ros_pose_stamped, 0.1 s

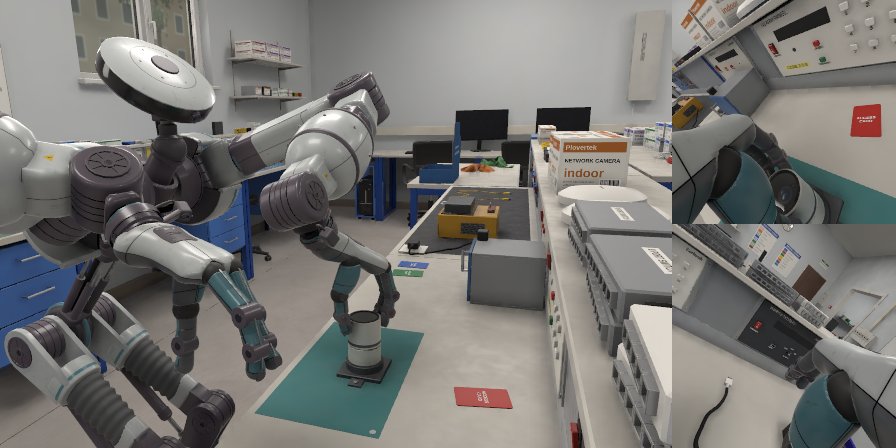R 585 -484 193, 28 -16 -95, 91 -28 31, 119, tips 21 -14 152, 30 130 154, 6 130 154. L 647 -130 97, 0 0 -100, -61 -79 0, 50, tips 21 -21 153, 34 -92 154, 9 -92 154. Base. Camera 877 -919 458, -32 92 -22, 94 33 -2
right_pose: {position: {x: 0.5850, y: -0.4838, z: 0.1934}, orientation: {x: 0.796, y: 0.583, z: 0.066, w: 0.147}}
right_gripper: {position: 0.1190}
right_thumb: {thumb_x: 0.0214, thumb_y: -0.0136, thumb_z: 0.1519}
right_index: {index_x: 0.0299, index_y: 0.1296, index_z: 0.1536}
right_middle: {middle_x: 0.0058, middle_y: 0.1303, middle_z: 0.1545}
left_pose: {position: {x: 0.6470, y: -0.1296, z: 0.0967}, orientation: {x: -0.947, y: 0.321, z: -0.002, w: 0.001}}
left_gripper: {position: 0.0504}
left_thumb: {thumb_x: 0.0215, thumb_y: -0.0212, thumb_z: 0.1530}
left_index: {index_x: 0.0336, index_y: -0.0924, index_z: 0.1541}
left_middle: {middle_x: 0.0088, middle_y: -0.0916, middle_z: 0.1541}
base: {forward: 0.0000, left: 0.0000, turn_left: 0.000}

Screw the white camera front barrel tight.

right_pose: {position: {x: 0.5852, y: -0.4835, z: 0.1936}, orientation: {x: 0.796, y: 0.583, z: 0.065, w: 0.147}}
right_thumb: {thumb_x: 0.0212, thumb_y: -0.0135, thumb_z: 0.1519}
right_index: {index_x: 0.0300, index_y: 0.1295, index_z: 0.1536}
right_middle: {middle_x: 0.0057, middle_y: 0.1302, middle_z: 0.1545}
left_pose: {position: {x: 0.6476, y: -0.1290, z: 0.0968}, orientation: {x: -0.851, y: 0.526, z: -0.006, w: -0.002}}
left_gripper: {position: 0.0347}
left_thumb: {thumb_x: 0.0223, thumb_y: -0.0385, thumb_z: 0.1501}
left_index: {index_x: 0.0328, index_y: -0.0841, index_z: 0.1534}
left_middle: {middle_x: 0.0088, middle_y: -0.0826, middle_z: 0.1521}
